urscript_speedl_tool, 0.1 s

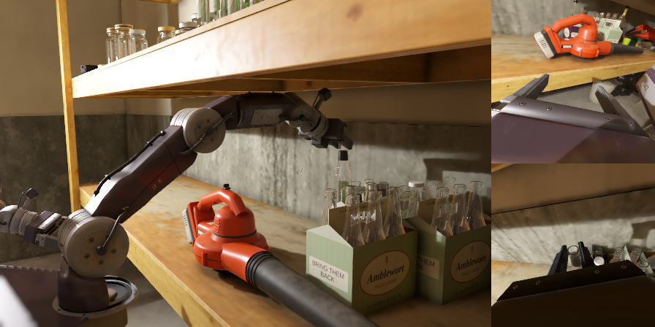R 273 110 1142, 62 38 69, 74 -1 -67, 25. L -429 350 1058, 95 31 6, 4 8 -100, 110. Camera 1206, 0 14 99, 100 1 0

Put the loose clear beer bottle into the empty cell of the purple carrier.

speedl(in_tool([-0.089, -0.009, 0.041, 0.10, -0.04, -0.08]), a=5) # right
rq_move(255) # right
speedl(in_tool([0.000, 0.000, 0.000, 0.00, 0.00, 0.00]), a=5) # left
rq_move(0) # left
